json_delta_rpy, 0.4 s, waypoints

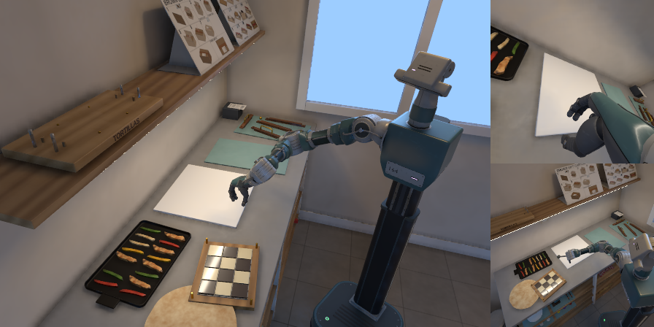R 432 -475 119, 1 -1 -100, -3 -100 1, 35, tips 15 22 124, 24 71 125, 6 72 125, -10 40 66, -21 40 59. Base. Camera 1251 292 1009, -63 -57 -53, -69 73 3

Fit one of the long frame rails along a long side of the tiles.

{"arm": {"position": {"x": -33.0, "y": -34.1, "z": 4.4}, "rotation": {"roll": 0.9, "pitch": 0.4, "yaw": -3.3}, "thumb": {"thumb_x": 0.1, "thumb_y": -0.2, "thumb_z": 0.0}, "index": {"index_x": 0.1, "index_y": -0.2, "index_z": 0.1}, "middle": {"middle_x": 0.0, "middle_y": -0.6, "middle_z": -0.4}, "ring": {"ring_x": -0.1, "ring_y": -0.6, "ring_z": -0.1}, "little": {"little_x": -0.5, "little_y": -0.1, "little_z": -0.6}}, "base": {"forward": -0.3, "left": -0.4, "turn_left": 0.0}}
